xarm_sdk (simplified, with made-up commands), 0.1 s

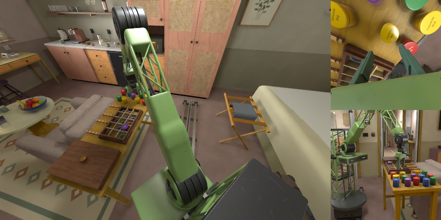R 861 -117 95, 0 0 -100, -8 -100 0, 64. Base. Camera 6 147 754, 58 -42 -70, -59 -81 0
arm.set_servo_cartesian([861.5, -117.0, 94.5, -179.9, 0.1, -4.6])
arm.set_gripper_position(524)
base.move(0.0, 0.0, 0.0)

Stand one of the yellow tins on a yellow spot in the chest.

arm.set_servo_cartesian([882.2, -135.1, 84.2, -180.0, -0.2, -4.6])
base.move(-0.1, 0.0, 0.0)
